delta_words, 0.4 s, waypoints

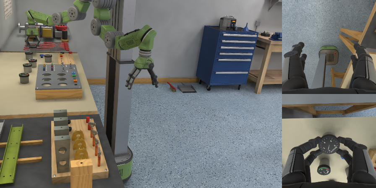R -856 571 2295, 0 100 0, 96 0 30, 40, tips 20 -27 145, 18 29 146, -18 27 146, -18 -26 145. L 48 478 1314, 0 100 0, -92 0 -40, 126, tips 18 74 147, 18 -74 147, -18 -74 147, -18 74 147. Base. Camera 647, 3 37 93, 100 -9 0

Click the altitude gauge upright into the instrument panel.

R right 14 up 62 near 48 ccw 4 close 15t498538481i500448468m500449469r500550470 L right 0 tipaway 0 B500500500
